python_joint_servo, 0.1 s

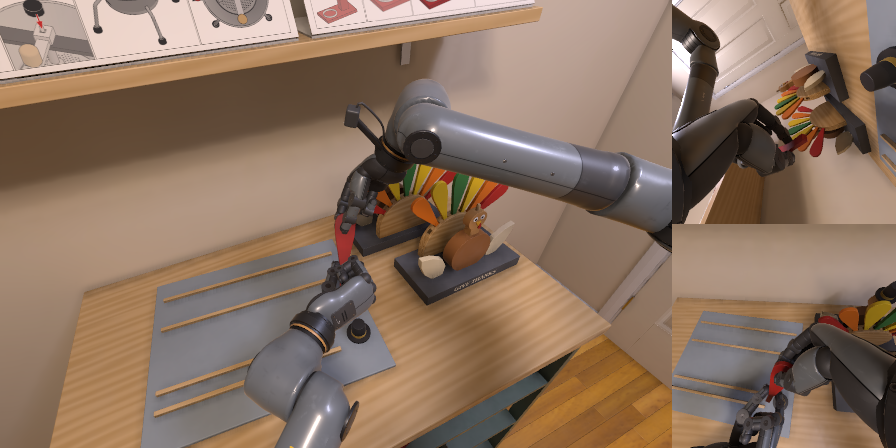R joints 64 50 -48 102 78 -78 85, 604 -31 229, -33 55 -77, 88 -13 -47, 4, tips 17 38 123, 25 59 125, 6 58 124, -13 40 65. L joints 6 27 -38 123 23 -18 -77, 561 -12 172, 97 -21 -11, 20 97 -14, 1, tips 17 -33 123, 24 -57 124, 6 -45 64, -14 -43 57. Torso joints 713. Camera 195 109 592, 73 -22 -64, -33 -94 -5
right.servo_j([1.112, 0.871, -0.845, 1.783, 1.368, -1.358, 1.478])
right.gripper.move(0.004)
right.move_thumb(0.017, 0.038, 0.123)
right.move_index(0.025, 0.059, 0.125)
right.move_middle(0.006, 0.058, 0.124)
right.move_ring(-0.013, 0.040, 0.065)
left.servo_j([0.102, 0.477, -0.664, 2.140, 0.408, -0.310, -1.341])
left.gripper.move(0.001)
left.move_thumb(0.017, -0.033, 0.123)
left.move_index(0.024, -0.057, 0.124)
left.move_middle(0.006, -0.045, 0.064)
left.move_ring(-0.014, -0.043, 0.057)
torso.move(0.713)

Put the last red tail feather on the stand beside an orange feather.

right.gripper.move(0.000)
right.move_thumb(0.019, 0.051, 0.119)
right.move_index(0.025, 0.053, 0.123)
right.move_middle(0.006, 0.054, 0.122)
right.move_ring(-0.013, 0.040, 0.062)
left.gripper.move(0.000)
left.move_thumb(0.018, -0.037, 0.122)
left.move_index(0.024, -0.053, 0.123)
left.move_ring(-0.013, -0.043, 0.057)
